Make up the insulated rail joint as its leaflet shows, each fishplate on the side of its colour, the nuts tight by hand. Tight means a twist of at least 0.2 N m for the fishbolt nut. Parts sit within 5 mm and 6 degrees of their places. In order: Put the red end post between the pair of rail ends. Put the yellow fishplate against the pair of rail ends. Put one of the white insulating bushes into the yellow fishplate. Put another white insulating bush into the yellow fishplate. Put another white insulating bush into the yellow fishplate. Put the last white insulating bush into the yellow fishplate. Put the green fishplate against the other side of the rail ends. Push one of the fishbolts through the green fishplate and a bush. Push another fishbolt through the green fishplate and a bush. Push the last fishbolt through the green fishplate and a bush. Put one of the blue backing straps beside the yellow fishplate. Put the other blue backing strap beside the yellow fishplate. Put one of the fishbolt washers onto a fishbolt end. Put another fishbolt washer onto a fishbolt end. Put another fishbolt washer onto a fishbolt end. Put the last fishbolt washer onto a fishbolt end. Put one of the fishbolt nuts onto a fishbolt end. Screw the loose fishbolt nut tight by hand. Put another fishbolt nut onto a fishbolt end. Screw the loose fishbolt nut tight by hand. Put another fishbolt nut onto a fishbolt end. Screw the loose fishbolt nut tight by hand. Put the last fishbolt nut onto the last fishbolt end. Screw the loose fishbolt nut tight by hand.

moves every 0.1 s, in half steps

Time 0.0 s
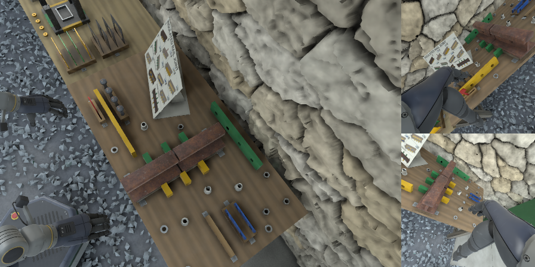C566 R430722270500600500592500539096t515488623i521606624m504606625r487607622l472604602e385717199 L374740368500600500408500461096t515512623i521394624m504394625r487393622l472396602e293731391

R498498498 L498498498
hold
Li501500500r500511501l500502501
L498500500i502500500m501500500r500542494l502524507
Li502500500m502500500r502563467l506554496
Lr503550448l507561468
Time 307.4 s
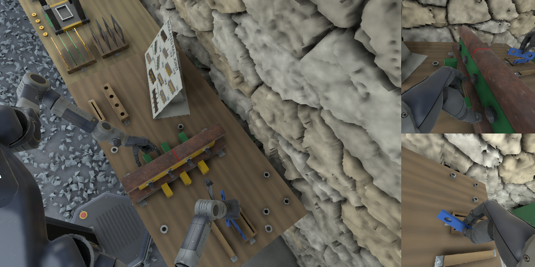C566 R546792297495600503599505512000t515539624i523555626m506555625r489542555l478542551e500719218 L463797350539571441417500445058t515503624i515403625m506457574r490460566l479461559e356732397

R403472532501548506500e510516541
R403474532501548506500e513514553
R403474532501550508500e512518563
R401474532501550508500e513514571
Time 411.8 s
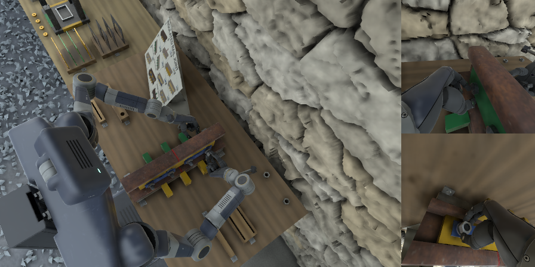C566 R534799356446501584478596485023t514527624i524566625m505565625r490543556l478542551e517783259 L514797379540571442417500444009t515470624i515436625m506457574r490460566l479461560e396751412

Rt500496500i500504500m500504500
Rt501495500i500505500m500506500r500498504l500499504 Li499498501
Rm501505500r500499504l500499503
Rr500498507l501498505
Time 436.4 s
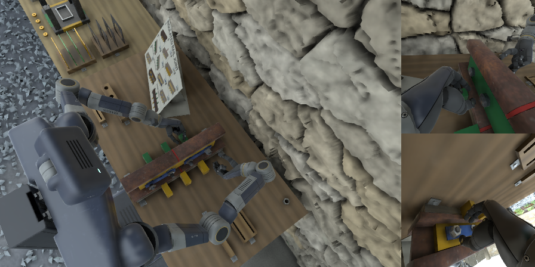C566 R543796350428521566474581447036t515521625i524573625m506573625r490540566l479539560e533762274 L496796372540571442417500444009t515470624i515436625m506457574r490460566l479461560e377752404

R525506508504466461500 L461500468500502500500
R524506504504466461500 L487500487
R528508501506466461500
R534508497506466461500
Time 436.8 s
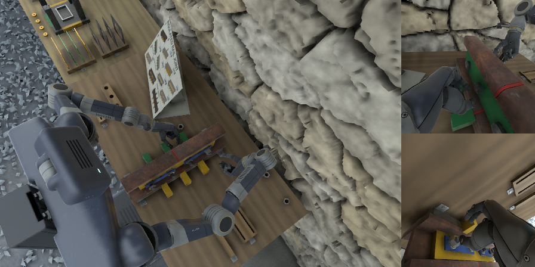C566 R549798350422541547513585448036t515521625i524573625m506573625r490540566l479539560e535754279 L491797368540571441417500444009t515470624i515436625m506457574r490460566l479461560e372753401

R539506490504466461500e512470503
R546504481504466461500
R554504473504468461500
R561506466504468461500
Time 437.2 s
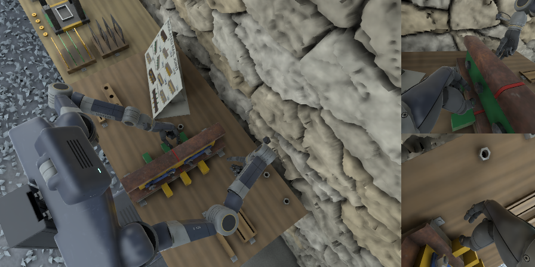C566 R558800347426560531545578457036t515521625i524573625m506573625r490540566l479539560e538749278 L491797368539571441417500444009t515470624i515436625m506457574r490460566l479461560e372753401

R570506459504466461500
R576504454506466461500
R577504450506466461500
R575506448504466461500e509498449
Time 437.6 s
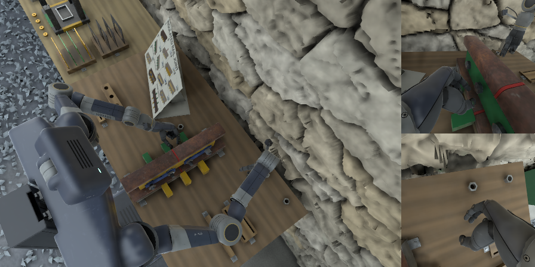C566 R577802336443581514578559479036t515521625i524573625m506573625r490540566l479539560e540748269 L491797368539571441417500445009t515470624i515436625m506457574r490460566l479461560e372753401

R575506450504466461500e507498447
R575506450506466461500e505504445
R575508450506468461500
R575508448506468461500
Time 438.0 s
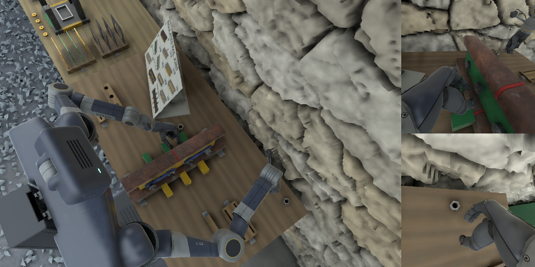C566 R595805325467594505594533503036t515521625i524573625m506573625r490540566l479539560e541749256 L491797368539571441417500445009t515470624i515436625m506457574r490460566l479461560e372753401

R575508448504466461500
R575506448504466461500
R573508449506466461500e487516447
R571508449506468463500e487516455
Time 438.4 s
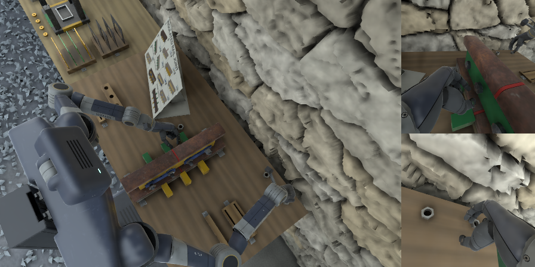C566 R611806315491600503596508526036t515521625i524573625m506573625r490540566l479539560e538753244 L491797368539571441417500445009t515470624i515436625m506457574r490460566l479461560e373753401

R558508458505474469500e487516471 Le505492508
R541506470504482478500e490512483
R523502484503490488500
R506500495
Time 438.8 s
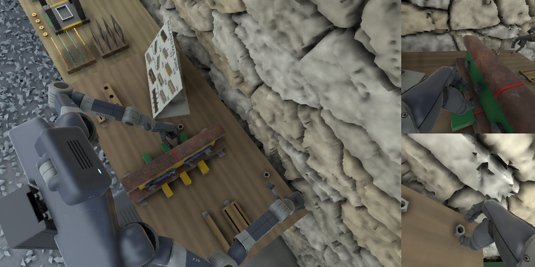C566 R624808306511599506589488543036t515521625i524573625m506573625r490540566l479539560e536755240 L491797368539571441417500445009t515470624i515436625m506457574r490460566l479461560e373752402

hold
hold
hold
hold
R496498500
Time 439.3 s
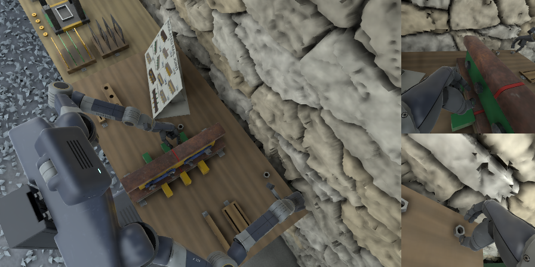C566 R624808307511599506589487543036t515521625i524573625m506573625r490540566l479539560e536755240 L491797368539571441417500445009t515470624i515436625m506457574r490460566l479461560e373752402

R496498502
hold
hold
hold
R498516500500504500500
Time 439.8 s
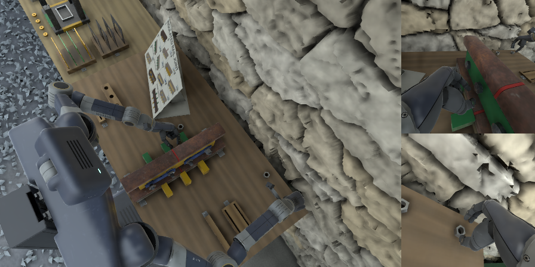C566 R624808307511599506589488543036t515521625i524573625m506573625r490540566l479539560e536755240 L491797368539571441417500445009t515470624i515436625m506457574r490460566l479461560e373752402

R498534500498506500500
R498534500
R500522500
R500510498
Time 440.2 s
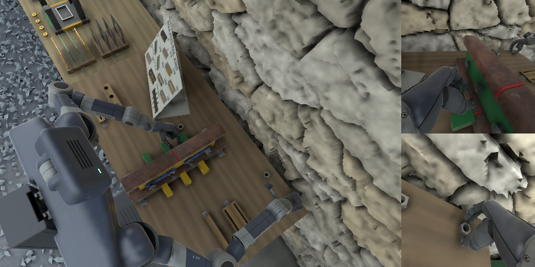C566 R624815307511599505590488541036t514521624i524573625m506573625r490540566l479539560e536758242 L491797368539571441417500445009t515470624i515436625m506457574r490460566l479461560e373752402

hold
Rt501500500
hold
Rt501504500i500497500m500496500
Rt500505500i500496500m500495500
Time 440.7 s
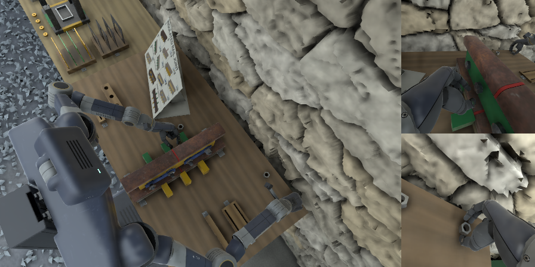C566 R624815307511599505590488541033t515522624i524571625m506571625r490540566l479539560e536758242 L491797368539571441417500445009t515470624i515436625m506457574r490460566l479461560e373752402

Ri500496500m500495500
Rt500505500i500496500m500495500
Rt500505500i500496500m500495500
Rt500505500i500496500m500495500
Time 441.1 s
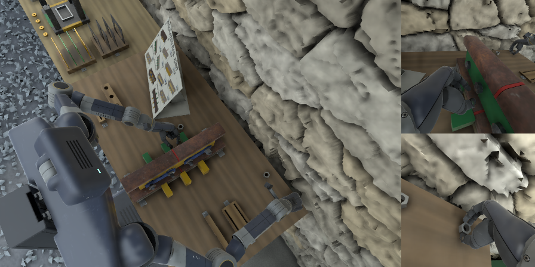C566 R624815307511599505590488541024t515526625i524566625m506566626r490540566l479539560e536758242 L491797368539571441417500445009t515470624i515436625m506457574r490460566l479461560e373752402

Rt500500499i500496500m500501500
Rt500505499i500499500m500498499
Rt501514496i499496498m500494497r500501498l500501498
Rt502522494i499492497m499490496r500500497l501500497
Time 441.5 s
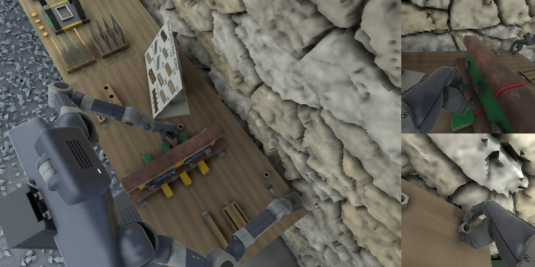C566 R624815307511599505590488541022t515528624i524566625m507565625r490540565l478539559e536758242 L491797368539571441417500445009t515470624i515436625m506457574r490460566l479461560e373752402

Rt502522493i499491497m499489496r500500497l501501497
Rr500500497l501501497
Rr500500497
Rt501513496i498494498m500492497r500500497l500500498
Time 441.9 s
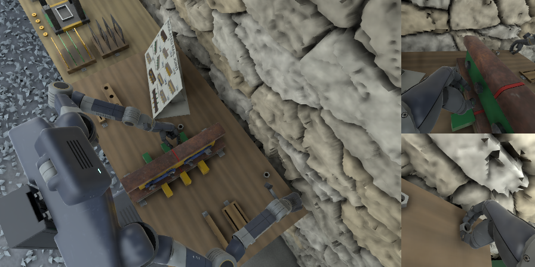C566 R624815307511599505590488541020t516530624i524564625m506565625r490540561l479540555e536758242 L491797368539571441417500445009t515470624i515436625m506457574r490460566l479461560e373752402

Ri499495499r500500497l500500498
R498496500l500500498
R498484500t500513497r500501497l500501498
R494470501502502500500
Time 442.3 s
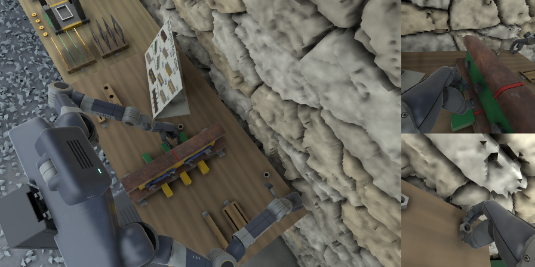C566 R624813307511599505591488541020t516529624i524564625m506565625r490541558l479541553e536758242 L491797368539571441417500445009t515470624i515436625m506457574r490460566l479461560e373752402

R474458505505506510500
R449456511510512521500r499501499l500501498
R426462519513518531500t500514496m500491497e498492482
R412474523516522537500t500516495i498493498m500490496r499502499e496498484
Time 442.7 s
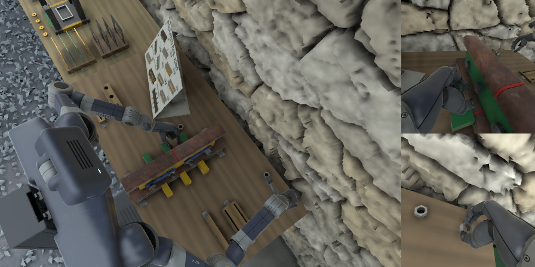C566 R611805311495599513595501530020t516529624i524564625m506565625r490542556l478542551e535756238 L491797368539571441417500445009t515470624i515436625m506457574r490460566l479461560e373752402

R406480523518522540500t500518494i498492498m500489496e493506487
R402482524518522540500t500519494e491512491
R402482524518524540500e489516493
R402484524518524542500e487520495
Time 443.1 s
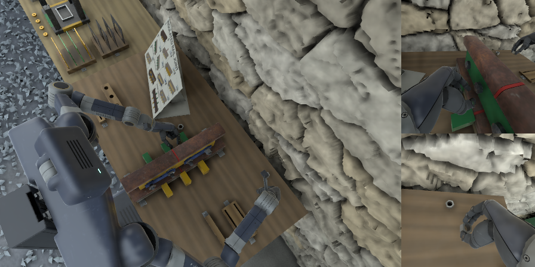C566 R589801317470591530595527515020t515530624i523564625m506565625r490543556l478542551e533759235 L491797368539571441417500445009t515470624i515436625m506457574r490460566l479461560e373752402

R402482524518522542500e485524495
R402482526518522542500e484526498
R402484524516524543500e480530498
R400486524516524543500e474536497
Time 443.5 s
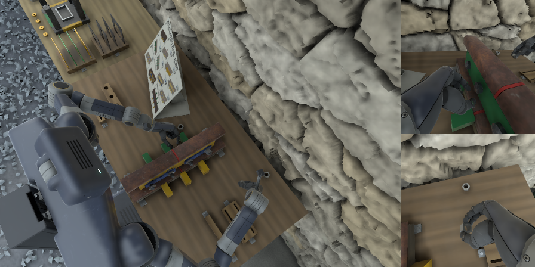C566 R567797323451573548584554504020t515530624i523564625m506565625r490543556l478542551e529765233 L491797368539571441417500445009t515470624i515436625m506457574r490460566l479461560e373752402

R400486524518522542500e470540497
R400484524518522540500e464544498
R400484524518522540500e458548500
R400486524518522540500t500517495i499493498e450550501
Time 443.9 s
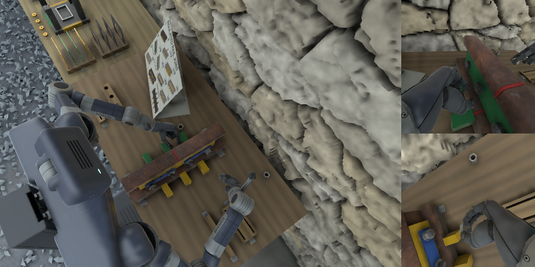C566 R548793329443552564568574500020t515530624i523564625m506565625r490543556l478542551e520775232 L491797368539571441417500445009t515470624i515436625m506457574r490460566l479461560e373752402

R398488524518522540500t500519494i499492498e440552504
R400494524518522540500e428556507
R402510524518522540500e409562511
R408526521516520537500m500488495
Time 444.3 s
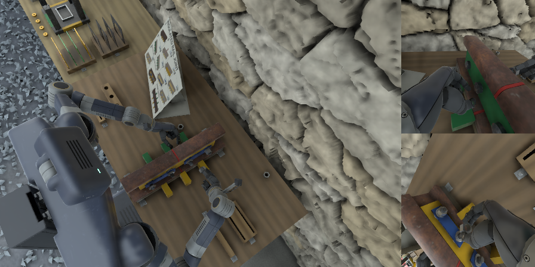C566 R526792335444524580542591502019t515530624i524564625m506565625r490543556l478542551e503788234 L491797368539571441417500445009t515470624i515436625m506457574r490460566l479461560e373752402

R433536515511514525500t500517495i499494498m500489496
R463538508505508514500t500519494i498492497m500488495
R484526504503502506500
Rt500516495i499494498m500490496
